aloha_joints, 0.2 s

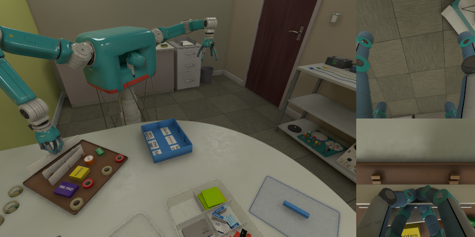R joints 45 123 -100 126 89 -34 -44, 160 -564 71, 0 0 -100, 58 81 0, 0, tips 0 -6 122, 7 0 122, 0 7 122, -7 0 122. L joints 36 94 -20 113 101 -100 123, 364 455 275, 0 0 -100, 0 -100 0, 126, tips 0 73 123, 73 0 123, 0 -73 123, -73 0 123. Torso joints 424. Base. Camera 937 -741 645, -47 68 -56, 82 57 0
[0.633, 1.642, -0.342, 1.974, 1.762, -1.739, 2.143, 1.00, 0.000, 0.073, 0.123, 0.073, 0.000, 0.123, 0.000, -0.073, 0.123, -0.073, 0.000, 0.123, 0.791, 2.151, -1.737, 2.191, 1.552, -0.589, -0.771, 0.00, 0.000, -0.006, 0.122, 0.007, 0.000, 0.122, 0.000, 0.007, 0.122, -0.007, 0.000, 0.122, 0.424, 0.000, 0.000, 0.000]

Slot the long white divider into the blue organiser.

[0.637, 1.640, -0.343, 1.972, 1.762, -1.742, 2.143, 1.00, 0.000, 0.073, 0.123, 0.073, 0.000, 0.123, 0.000, -0.073, 0.123, -0.073, 0.000, 0.123, 0.852, 2.210, -1.664, 2.256, 1.599, -0.708, -0.790, 0.00, 0.000, 0.022, 0.098, -0.031, 0.000, 0.082, 0.000, -0.030, 0.082, 0.031, 0.000, 0.081, 0.423, 0.000, 0.000, 0.000]
